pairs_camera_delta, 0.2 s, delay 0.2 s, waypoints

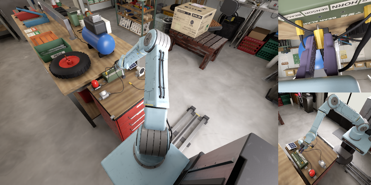R -189 -206 970, -49 2 87, -73 54 -42, 13. Camera 1495, 0 -62 -79

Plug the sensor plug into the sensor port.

position x=-20 y=-9 z=+29 rotation rx=-0.1 ry=+0.2 rz=+0.4 grip=-13
